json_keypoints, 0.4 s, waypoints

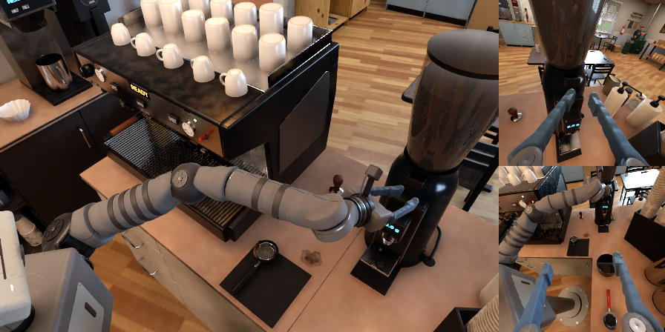R 337 -200 1443, 46 63 -63, 79 -61 -2, 124. L 875 137 1305, 88 32 -36, 34 -94 0, 28. Camera 474 -330 1969, 6 70 -71, 99 -15 -6
{"right": {"points": [281.5, -276.0, 1517.8, 279.5, -156.8, 1444.5, 394.0, -244.1, 1440.9]}, "left": {"points": [769.7, 98.7, 1347.7, 883.2, 114.6, 1304.8, 866.6, 160.1, 1304.8]}}

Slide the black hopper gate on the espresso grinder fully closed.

{"right": {"points": [281.3, -275.8, 1517.9, 279.4, -156.7, 1444.5, 393.8, -244.1, 1441.0]}, "left": {"points": [725.5, 61.9, 1370.1, 849.7, 47.2, 1326.0, 811.0, 153.1, 1326.0]}}
